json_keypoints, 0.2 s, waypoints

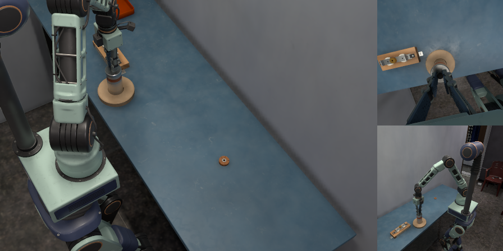R 321 351 163, 0 0 -100, 1 -100 0, 17. Base. Camera -155 -788 1492, 34 47 -82, 83 -56 3
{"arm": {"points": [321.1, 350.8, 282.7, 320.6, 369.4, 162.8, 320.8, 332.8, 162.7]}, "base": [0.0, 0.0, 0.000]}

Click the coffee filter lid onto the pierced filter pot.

{"arm": {"points": [320.4, 350.6, 282.1, 319.8, 377.2, 162.1, 320.2, 324.2, 162.1]}}
